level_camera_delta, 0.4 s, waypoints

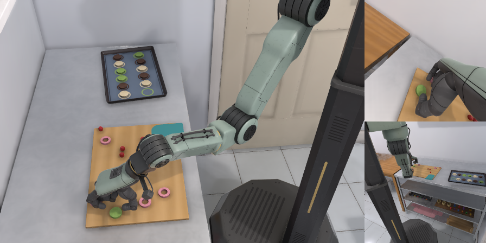R -195 962 698, -2 100 0, -100 -2 5, 27, tips 22 24 129, 22 89 131, 8 52 89, -14 49 79. Base. Camera 1796, 0 67 75, 100 0 0

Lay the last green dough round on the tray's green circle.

R500528500500500500501t500500500i500500500m500500500r500500500 B500500500
